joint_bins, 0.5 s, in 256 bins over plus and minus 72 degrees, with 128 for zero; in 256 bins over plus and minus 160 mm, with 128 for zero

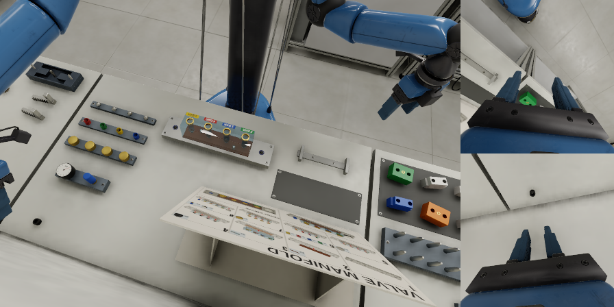R joints 8 48 38 5 -56 -10, 795 -297 992, 50 1 -86, -1 100 1, 30. L joints 59 -3 117 0 -114 -24, 248 493 966, 0 0 -100, -57 82 0, 64. Torso joints 796. Base. Camera 783 180 1534, -43 -11 -90, -30 95 3

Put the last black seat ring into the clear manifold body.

128 128 130 128 127 128 81 128 128 129 128 127 128 173 116 128 128 128
